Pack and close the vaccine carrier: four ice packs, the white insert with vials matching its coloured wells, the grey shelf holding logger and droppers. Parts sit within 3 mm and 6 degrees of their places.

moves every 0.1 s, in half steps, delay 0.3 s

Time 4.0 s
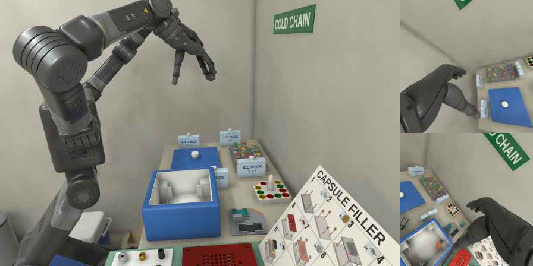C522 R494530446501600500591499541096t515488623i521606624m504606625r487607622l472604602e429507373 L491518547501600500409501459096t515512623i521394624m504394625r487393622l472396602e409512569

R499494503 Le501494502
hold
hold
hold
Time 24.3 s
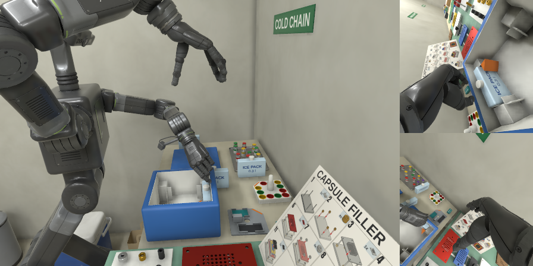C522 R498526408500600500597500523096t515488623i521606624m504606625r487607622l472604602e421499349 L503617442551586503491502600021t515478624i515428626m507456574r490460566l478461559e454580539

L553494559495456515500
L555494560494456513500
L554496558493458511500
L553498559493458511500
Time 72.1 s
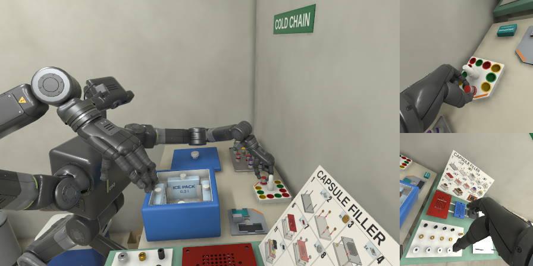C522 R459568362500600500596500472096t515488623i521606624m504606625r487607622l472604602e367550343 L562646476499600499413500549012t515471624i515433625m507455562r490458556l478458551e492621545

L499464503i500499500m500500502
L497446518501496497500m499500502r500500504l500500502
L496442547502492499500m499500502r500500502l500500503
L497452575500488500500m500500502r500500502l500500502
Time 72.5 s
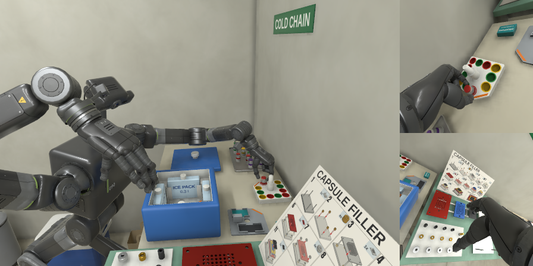C522 R459568362500600500596500472096t515488623i521606624m504606625r487607622l472604602e367550343 L562645476499600499413499549017t515475624i515431625m507456570r490459561l478460556e492621545

L496466594500484500500m500500502l500500502
L495478604500484500500m500500502e464482560
L495484606500484500500m500500502
L495490606500482500500l501501501
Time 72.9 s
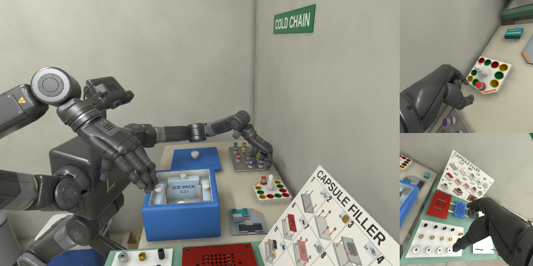C522 R458568362500600500596500472096t515488623i521606624m504606625r487607622l472604602e367550343 L561634485500600500410500544018t515476624i515430625m506456572r490460565l478460558e491617549

L495496606500482500500
L495500606500484500500
L494504609502484499500
L495510599502484499500
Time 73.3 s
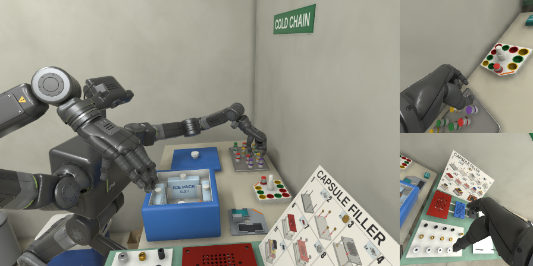C522 R459568362500600500596500472096t515488623i521606624m504606625r487607622l472604602e367550343 L561631507500600500405500533018t515476624i515430625m506457574r490460566l478460559e482614562

L495516592500484500500
L496524570500488500500
L496530543
L497526518502498499500
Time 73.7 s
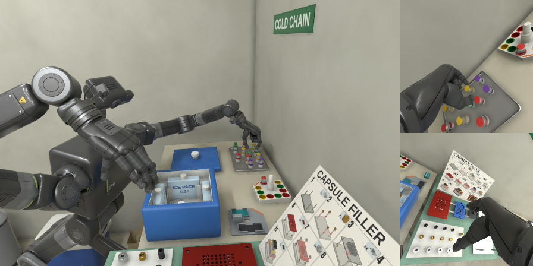C522 R459568362500600500596500472096t515488623i521606624m504606625r487607622l472604602e367550343 L560633529501600500402501521018t515476624i515430625m506457574r490460566l479461560e473612572

hold
L499500498500498500500
hold
hold
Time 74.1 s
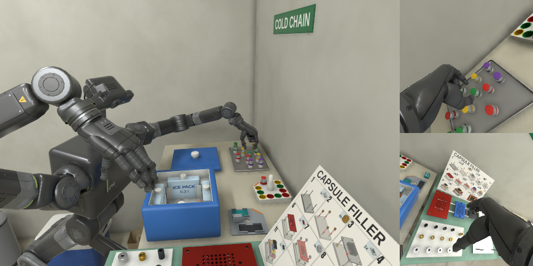C522 R459568362500600500596500472096t515488623i521606624m504606625r487607622l472604602e367550343 L560638540501600500401501516018t515476624i515430625m506457574r490460566l479461560e467612576

hold
hold
hold
L499496498
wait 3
L499510498500502500500
L498522497t501498500i500502500
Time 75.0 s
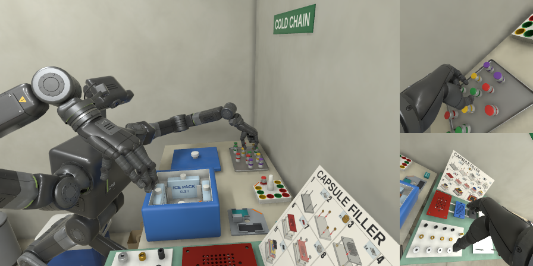C522 R459568362500600500596500472096t515488623i521606624m504606625r487607622l472604602e367550343 L560639540501600500401501515018t515476624i515430625m506457574r490460566l479461560e467612576

L499530498t501495500i500504500
L499528498
L499516498t500496500i500504500
Lt500496500i500504500
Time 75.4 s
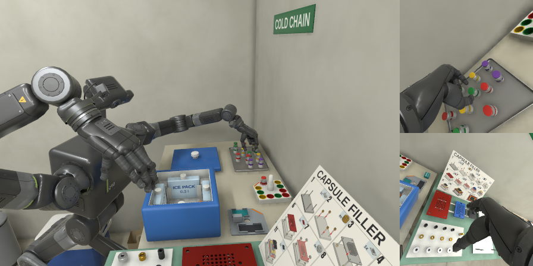C522 R459568362500600500596500472096t515488623i521606624m504606625r487607622l472604602e367550343 L560642539501600500401500516017t515475624i515431625m506457574r490460566l479461560e467613576

Li500504500
L498496501t500497500i500504500
Lt500499499i500502499
Lt500494498i501506498m500500498r500500499l500500498
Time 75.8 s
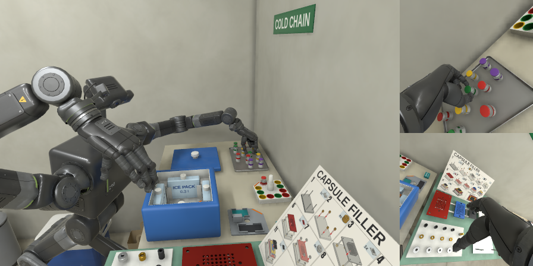C522 R459568362500600500596500472096t515488623i521606624m504606625r487607622l472604602e367550343 L560645539500600500401500516009t515470624i515436625m506457574r490460566l479461560e466614576

Lt500490497i501510497m500500497r500500497
L499484498t500489497m500500497l501500497
L499462498t501489497m500500497r500500497e508486498
L497436488500506500500i502509497m500500497r500500497l501499497
